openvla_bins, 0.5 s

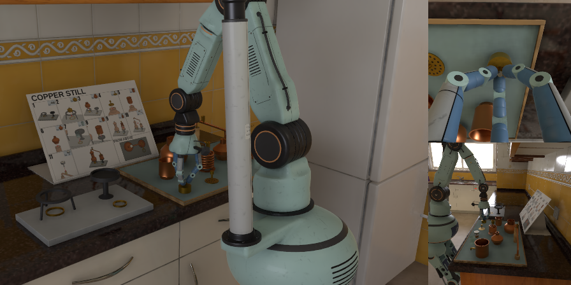R -91 112 1510, -3 95 32, -97 5 -25, 6, tips 0 -12 146, 11 7 147, -8 4 147. Base. Camera 630, 3 -95 -31

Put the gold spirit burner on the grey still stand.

128 123 126 128 128 128 0 128 131 127 124 126 127 131 126 126 128 128 128
